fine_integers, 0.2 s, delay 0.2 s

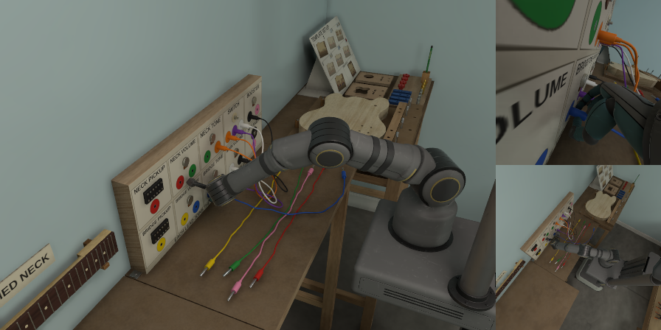R 634 10 35, 53 -16 -83, -3 -98 18, 6, tips 9 25 89, 15 50 92, 6 38 52. Base. Camera 75 902 797, 38 -76 -53, -90 -43 -2
63447,1021,3491,28466,348,8210,609,930,2527,8896,1511,4981,9235,557,3810,5248,0,0,0

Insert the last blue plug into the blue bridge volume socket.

61496,1416,6431,28464,435,8162,2636,1264,1301,9058,1309,6511,9139,558,3688,6079,-2,0,0
